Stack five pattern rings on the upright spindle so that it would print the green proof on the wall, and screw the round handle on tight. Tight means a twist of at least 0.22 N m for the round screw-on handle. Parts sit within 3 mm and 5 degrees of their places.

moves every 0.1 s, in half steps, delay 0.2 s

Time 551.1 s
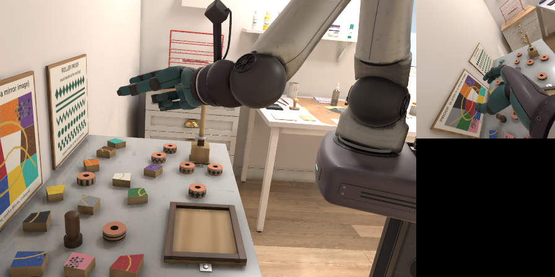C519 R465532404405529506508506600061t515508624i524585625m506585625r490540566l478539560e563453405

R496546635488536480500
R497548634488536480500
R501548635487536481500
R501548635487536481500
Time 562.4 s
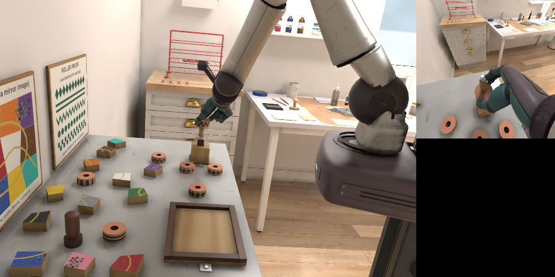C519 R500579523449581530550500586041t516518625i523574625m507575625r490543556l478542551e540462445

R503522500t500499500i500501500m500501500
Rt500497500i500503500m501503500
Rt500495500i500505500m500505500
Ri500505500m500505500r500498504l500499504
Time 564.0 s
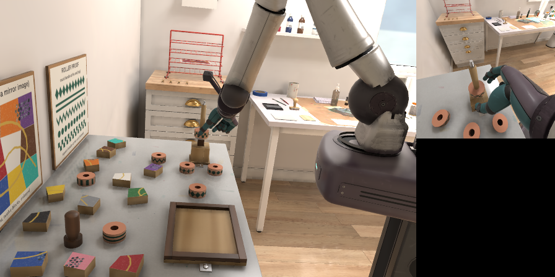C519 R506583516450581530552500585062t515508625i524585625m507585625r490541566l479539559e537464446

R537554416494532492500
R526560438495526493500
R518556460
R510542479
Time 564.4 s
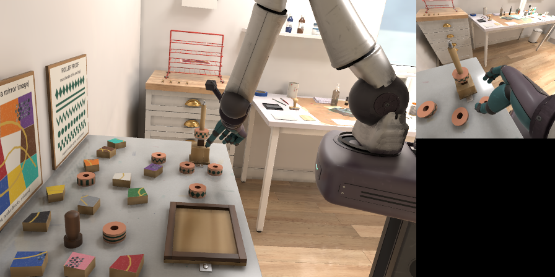C519 R512589502458583536565500576062t515508625i524585625m507585625r490540566l479539559e536464439

R505528491498504499500
hold
hold
R502502501
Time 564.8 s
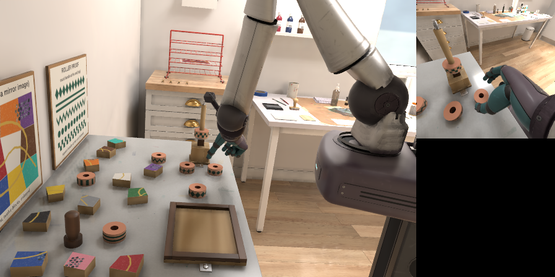C519 R514596498461584537569500572062t515508625i524585625m507585625r490540566l479539559e529469438

hold
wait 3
R499510507t500503500i500498500m500498500
R495524512t500508500i500496500m500496500r500500498l500500498
R494544513t500502500i500499500m500499500r500500501l500499500
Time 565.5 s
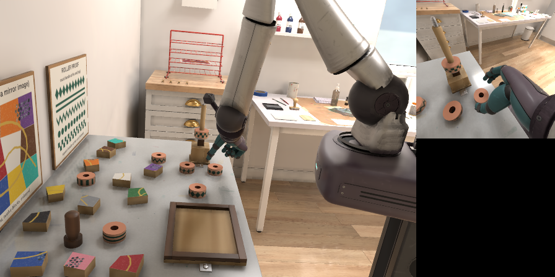C519 R514596498462585537570500572062t515508625i524585625m507585625r490540566l479539559e529470438

R497558510t500507499i500496500m500496499r500500499l500500499
R500558506t500501500i500498500m500498500r500500501l500500501
R503550503t500508499i500495500m500495499r500500499l500500499
R502532501t499498500i500499500m500499500r500500501l500500501
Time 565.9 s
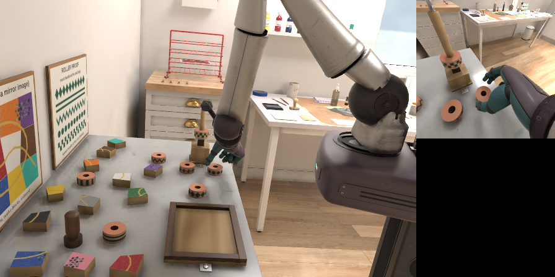C519 R513603500462585537570500572052t516514624i524582625m507582625r490540565l479539559e524475440

hold
hold
Rt500504500i500495500m500496500
Rt500505500
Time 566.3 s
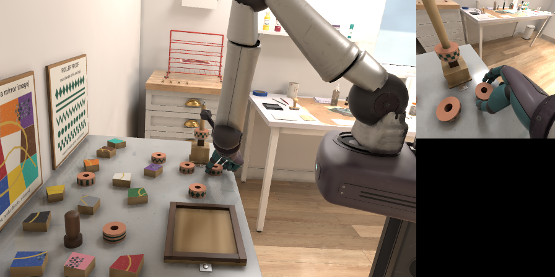C519 R513609500462585537570500572050t515514624i524579625m506580625r490540566l478539559e519481440

Ri500495500
Rt500499500i500498500m500501500
Rt500506500i499497500m500498500r500500499l501500499
Rt501513498i499494499m500495499r500500497l501500497
R503496500t501518497i499492499m500492499
R502482501r500500497
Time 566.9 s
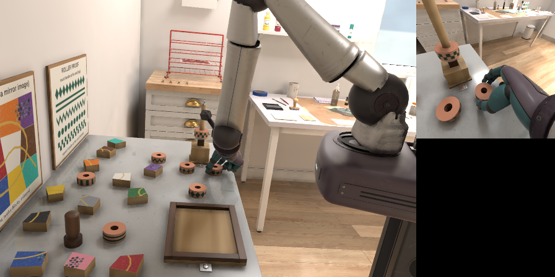C519 R513609500462585537570500572044t515516624i524575626m506577625r490540566l479539559e519481440

R500462503t501517497i499490498m500491498r500500497l501500498
R498430506500498500500l501500498
R495404512500494500500i499490498m499491498r500500497l500500498
R497382516500490500500t502517497r500500497l500500498
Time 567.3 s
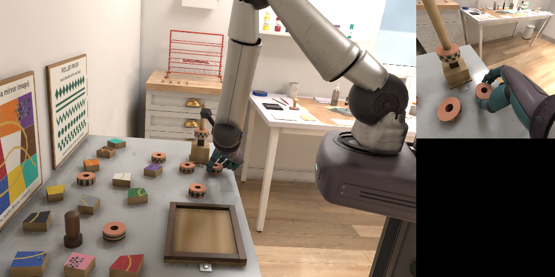C519 R512607500462585537570500572040t515520624i524574626m507576625r490540562l479539556e521479440

R502368520500486500500
R505360522500484500500m500492498r500501497l500501498
R506358526502482501500
R503360534502482501500
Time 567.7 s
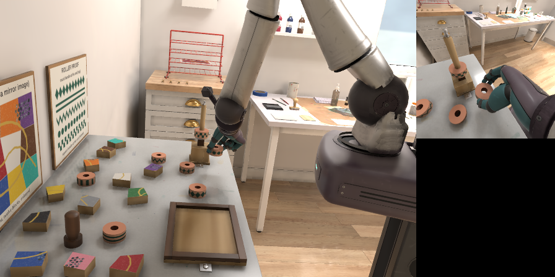C519 R511590502460585535566500575039t515519624i524573625m506575625r490540559l479539554e534465440

R499364541500482500500t501518496r499501499l500501499
R486372554500482500500
R474388562500482500500
R459418570502486501500r500501499l500501499
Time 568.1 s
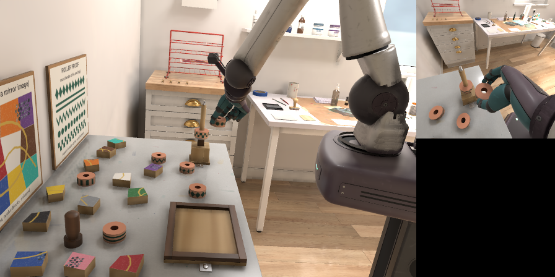C519 R512568507457585531559500581039t515519624i524573625m506575625r490541557l479540552e557451439

R448450571502488501500
R450484562
R458506546
R474510528
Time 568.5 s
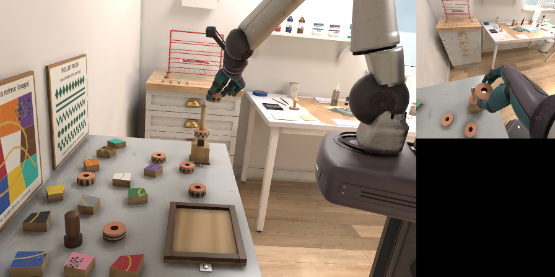C519 R506553517454585528552500586039t515519624i524573625m506575625r490542556l478542551e566448440

hold
hold
hold
hold
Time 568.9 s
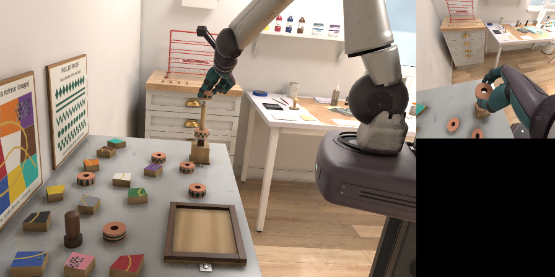C519 R500554523454585527550500586039t515519624i524573625m506575625r490542556l478542551e560450443

R502508501
R504516501t500517497r500501500
R504522501
R503526500e477510499
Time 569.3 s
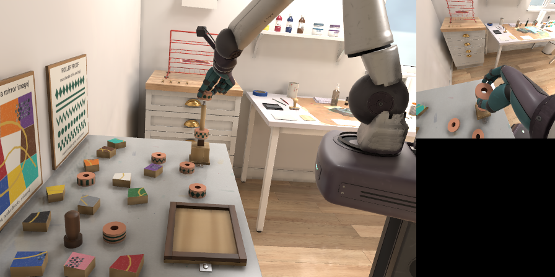C519 R500555523454584527550500586039t515519624i524573625m506575625r490542556l478542551e560450443

R503526500e476510498
R503524500
R503518500
hold
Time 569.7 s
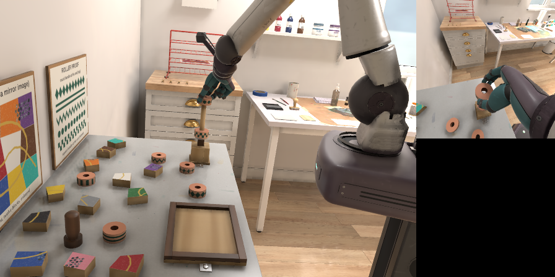C519 R500558523454584527550500587039t514519624i524573625m506575625r490543556l478542551e556452443

hold
hold
hold
R503512500
R503528500
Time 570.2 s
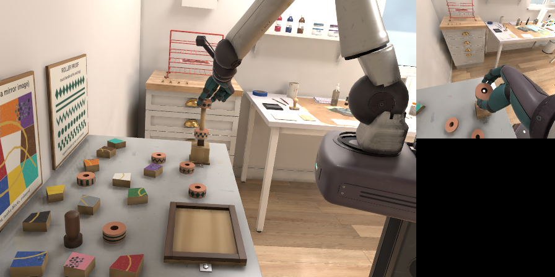C519 R500561523454584527550500586040t514518625i524573625m506575625r490543556l478542551e554453443

R503552500
R503568500
R503578500
R501578498
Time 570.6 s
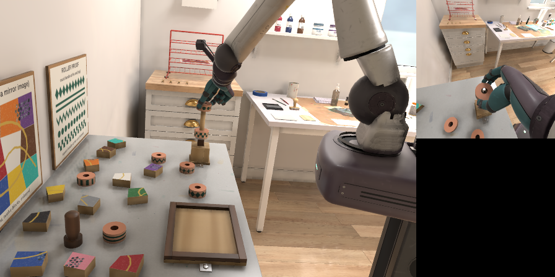C519 R500564523454584527550500586041t514518625i524573625m506575625r490543556l478542551e551454444

R503568500t502519496i499492499
R503552500t502514497i499494499m500494498
R503532500t501505500i500498500m500498500
R503518500t500499500i500501500m500501500
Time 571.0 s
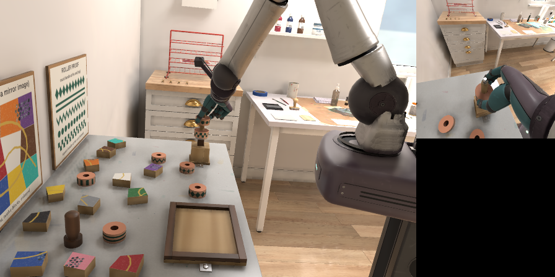C519 R500576523454584527550500586041t514518625i524573625m506575625r490543556l478542551e541461446

Rt499497500i500503500m500503500
Rt500495500i500505500m500505500
Rt500495500i500506500m500506500r500498503l500498504
Rt501497500i500504500m500502500r500497504l500499503
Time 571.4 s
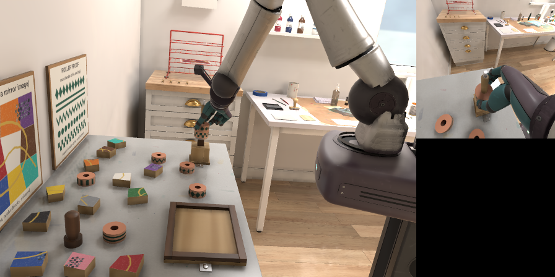C519 R500581523454584527550500587045t514516625i524575626m506577625r490543556l478542551e538463447

Rt501500500r500499505l501498506
Rr500499503l501500503
R503496500t500496500i500505500m500505500r500500502l500500503
R505482497m500505500r500500502l500500502
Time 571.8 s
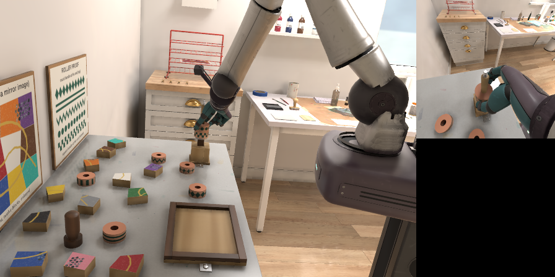C519 R500581523454584527550500586053t515512625i524581626m506581625r490541560l478540554e538464447

R510464495r500500502
R505436497i500501500r500500502
R492412501500498500500r500500502l500500501
R468398504499496502500r500500502
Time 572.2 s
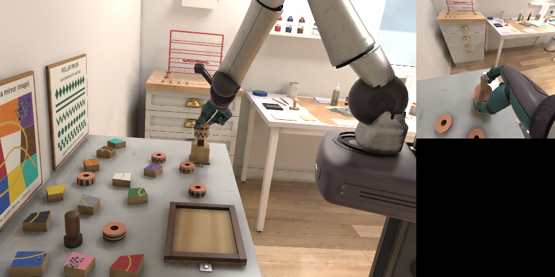C519 R501579523454584527550500586061t515509625i524585626m506585625r490541563l478540558e539462446

R445398506500496503500r500500502
R426416500500496503500l501499501
R416444491502494501500
R410484479502494501500
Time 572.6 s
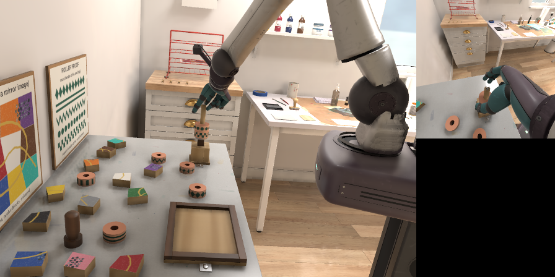C519 R497565523453584527549500587062t515508625i524585626m506585625r490540565l478540559e550455444

R411522469502494504500
R419560463502494504500e424544491
R429588461502492504500e411558485
R443610465502492504500
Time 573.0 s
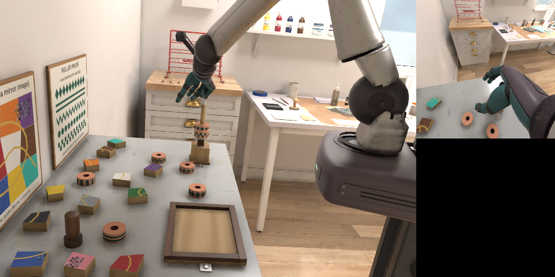C519 R483559521451583526547500588062t515508625i524585626m506585625r490540566l479539560e548456445

R456620471502492504500
R467624480502494504500
R476618488
R482602493500496503500
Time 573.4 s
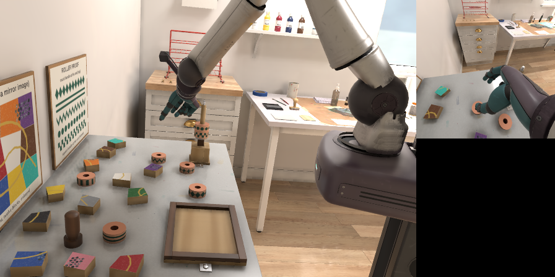C519 R472575515449582525543500590062t515508625i524585626m506585625r490540566l479539560e533466442

R488580498
R494554500
R499534502
hold
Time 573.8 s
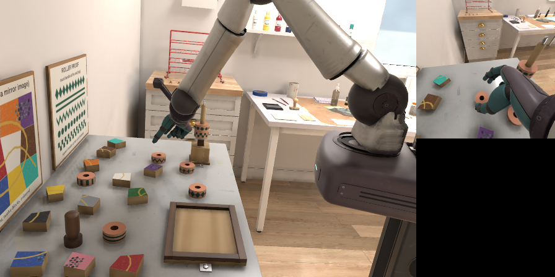C519 R468592513447581524541500591062t515508625i524585626m506585625r490540566l479539560e522479441

hold
R502502501
hold
hold
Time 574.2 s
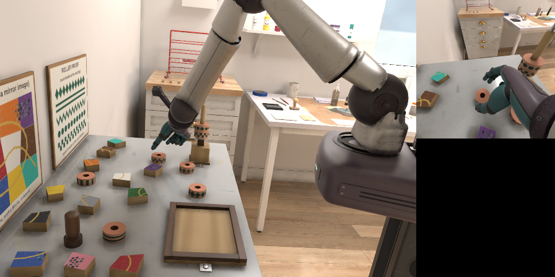C519 R468597513447581524541500591062t515508625i524585626m506585625r490540566l479539560e519482441

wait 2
R498510506t500501500i500499500m500499500
R495524509t501507500i500497500m500496500r500500498l500500498
R495544509t500501500i500499500m500499500r499500500l500501500
R496558507t501507500i500496500m500496500r500500499l500500499e467552498
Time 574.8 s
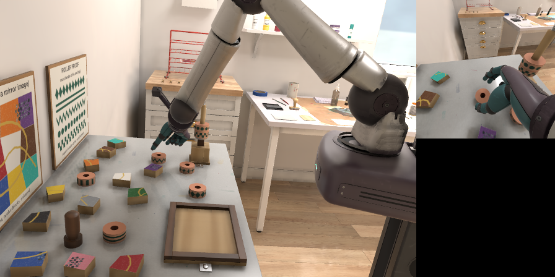C519 R467597514447581524541500591061t515508625i524585626m506585625r490540566l479539560e519483441

R499556504t500501500i500499500m500499500r500500501l500500501
R502548501t500508499i500496499m500496499r500500499l500500499
Rt500502500i500498500m500498500r500500501l500500501
R504514501t500499500i500499500m500499500
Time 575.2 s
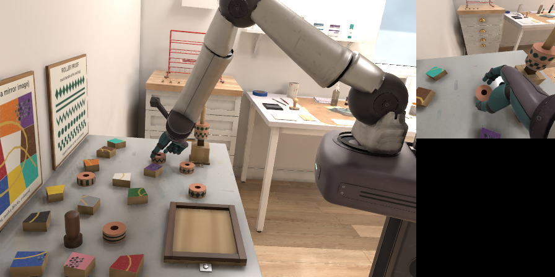C519 R466605515447581524541500591053t515514625i524582626m506582625r490540565l479539559e514489442

hold
Rt500504500i500495500m500495500
Rt500505500
Ri500495500
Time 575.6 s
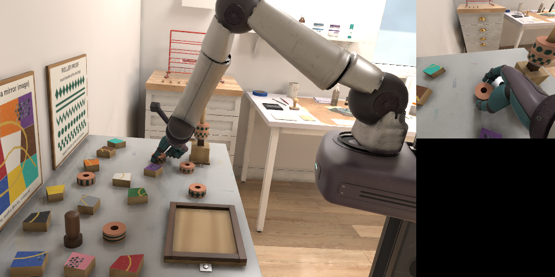C519 R466609515447581524541500591050t515514625i524580625m506580625r490540566l478539560e513493441

Rt500499500i500495500m500501500
Rt500504499i500498499m500498499
Rt500511498i499496499m500495499r500500497l501500498
Rt501519496i499494498m500492498
Ri499492499r500500497l501500497
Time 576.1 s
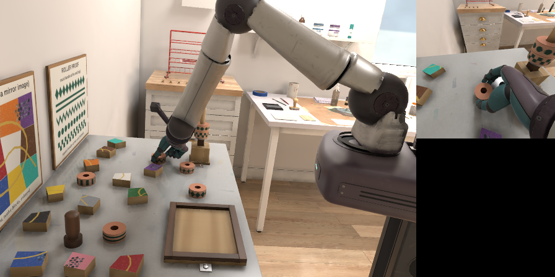C519 R466609515447581524541500591044t515517625i524575625m506577625r490540566l478539560e513493441

R502496501i499491499m500491498r500500497l501500497
R502480501r500500497
R506458502r500500497l500500498
R515426504t501516497r500500497l500500498
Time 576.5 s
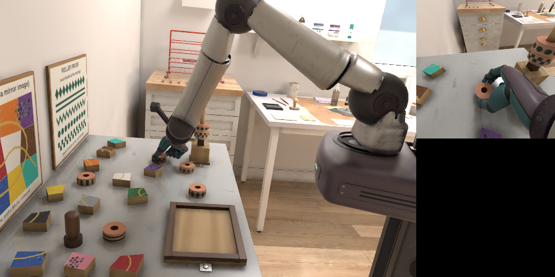C519 R466609515447581524541500591040t515520624i524575625m506576625r490540563l479539557e513493441

R525398505500502500500
R533376507500504500500r500501497l500501498
R540364508500506500500
R543358508500508500500
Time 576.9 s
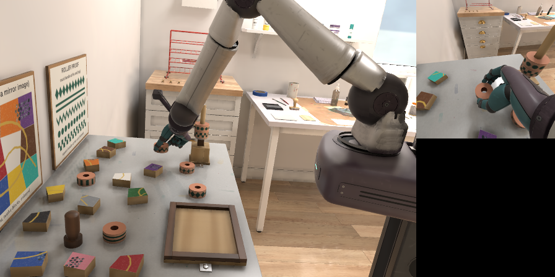C519 R468597516447581524541500591039t515520624i523574625m506575625r490540559l479539554e517485441

R546356505500508500500r500501499l500501498
R549358504500508500500
R554360507500508500500
R568372513r499501499l500501499e614426489
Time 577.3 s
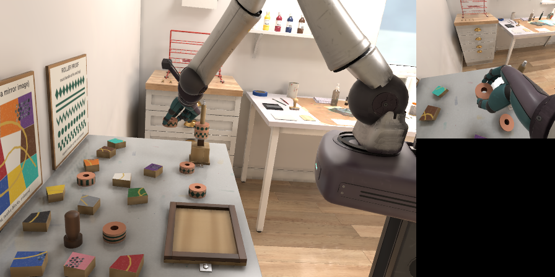C519 R475575517448581526545500589039t515520624i523574625m506575625r490541557l478541552e532467442

R584388519500506500500
R600422524500506500500
R605456528
R587492524
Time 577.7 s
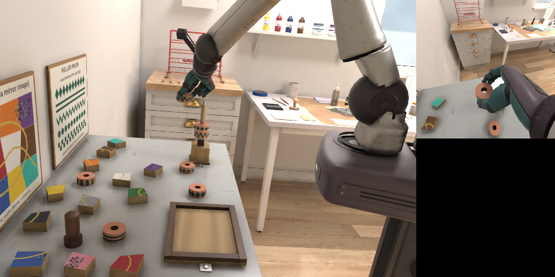C519 R486555519449581528548500588039t515520624i523574625m506575625r490542556l478542551e550455441

R564516517500502500500
R538520511
hold
hold
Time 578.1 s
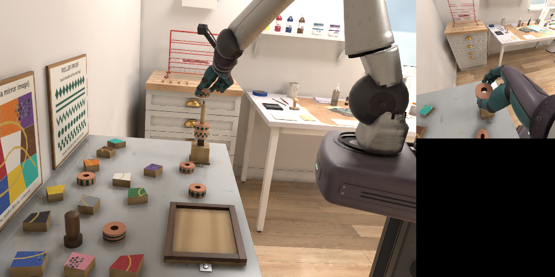C519 R499553523449581529550500587039t515520624i523574625m506575625r490542556l478542551e559450440

hold
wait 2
R501506498
R501516498
R501522498
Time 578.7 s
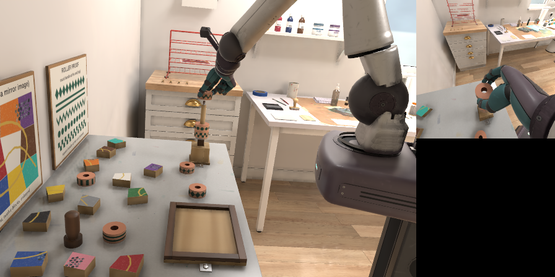C519 R500554523449581529550500587039t515520624i523574625m506575625r490542556l478542551e559451441

R501524498
R501524498
R503524500
R503518500
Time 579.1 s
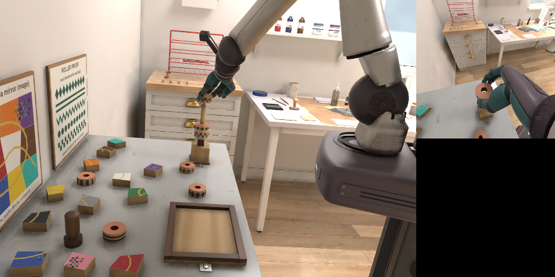C519 R500557523449581529550500587039t515520624i523574625m506575625r490542556l478542551e556452441

R503510500
hold
hold
hold
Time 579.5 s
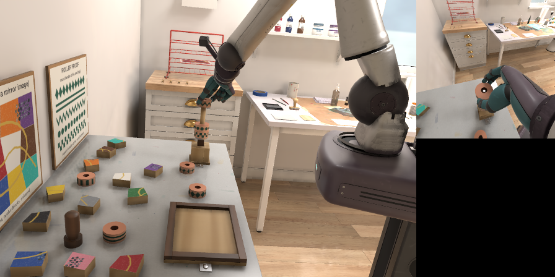C519 R500560523449581529550500587040t515519624i523574625m506575625r490542556l478542551e553453441

R503514500
R503532500
R503556500
R503568500
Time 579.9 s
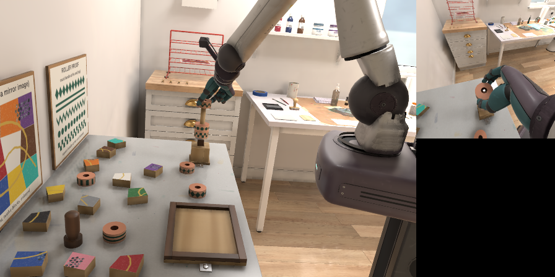C519 R500562523449581529550500587041t515519624i523574625m506575625r490542556l478542551e553453442

R503568500
R503556500t501513498i500494499m500494498r500501500
R503536500t500504500i500498500m500498500r500501500
Rt500499500i500501500m500501500r500499500
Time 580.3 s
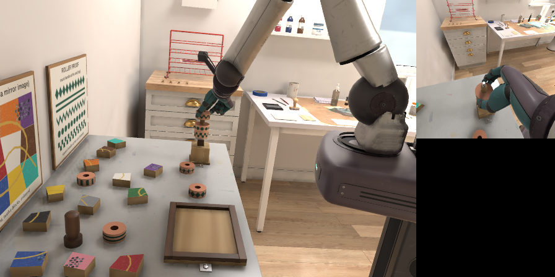C519 R500572523449581529550500587041t515519624i523574625m506575625r490542556l478542551e545458443

Rt500497500i500503500m500503500r500499500
R503502500t500496500i500505500m500505500
hold
Rm500501500r500499502l500499501
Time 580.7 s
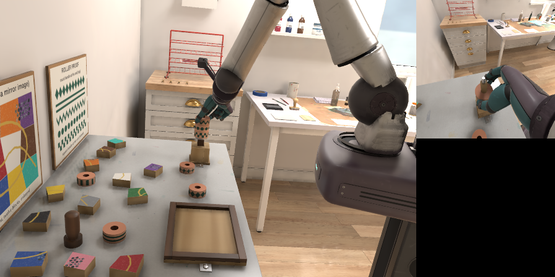C519 R500575523449581529550500587046t515516624i524577625m506578625r490542556l478542551e541461444

Rr500497503l501498505
Rr500499506l500499504
R503496500t500495500i500506500m500505500l501498504
R511486491r500500504l501499504
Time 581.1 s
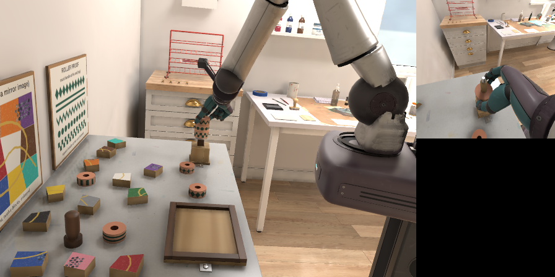C519 R500575523449581529550500587051t515514625i524580625m506580625r490540558l478540553e541461444

R520476480r500500502l501499504
R530470452500498500500i500501500r500500502l500500503
R534470426500496500500r500500502l500500502
R527480397500490500500r500500502
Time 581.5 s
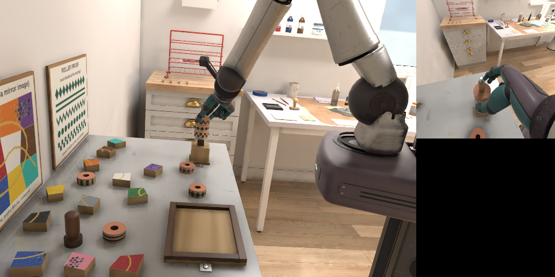C519 R502573521449581529550500587061t515509625i524585625m506585625r490540563l479539558e543459443

R513492380500484500500r500500502
R493504369500480500500
R477512366498476499500
R463514367498474499500e505496457
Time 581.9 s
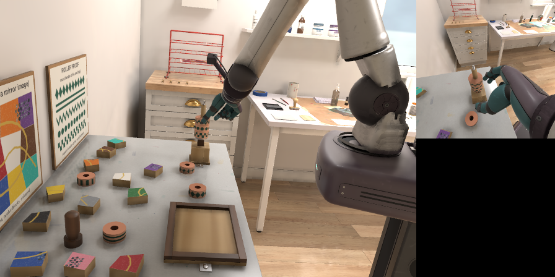C519 R505570505448581526545500589061t515509625i524585626m506585625r490540566l478539559e551454438

R455516370498472499500
R447516374500470500500
R441518374500468500500
R436520378500468500500
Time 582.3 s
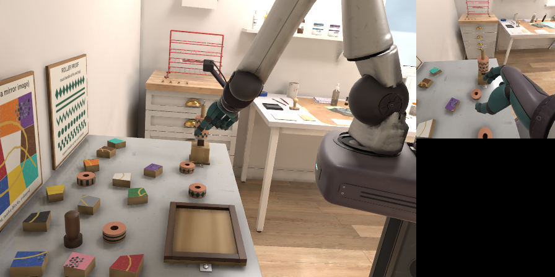C519 R499573483445582519532500595061t515509625i524585626m506585625r490540566l479539559e553452431

R435522379498466499500
R433524381498466499500
R432524382498466499500
R431526384499466502500
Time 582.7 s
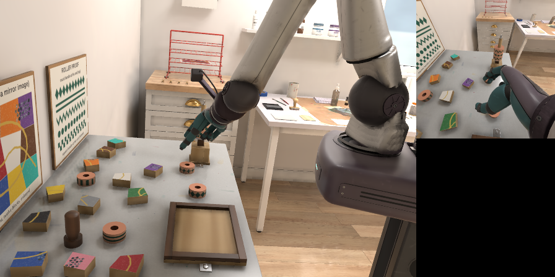C519 R490576466443582510517499599061t515509625i524585626m506585625r490540566l479539559e550454426

R431530384499468502500
R431534384499468502500
R431536384500470500500
R434540383500472500500
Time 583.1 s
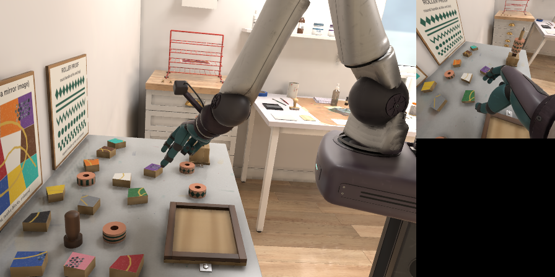C519 R478580447443582500499500600061t515509625i524585626m506585625r490540566l479539559e544458420

R437544386500474500500
R441548390500476500500e455552451
R445550398498480499500e458554454
R456546416497484500500
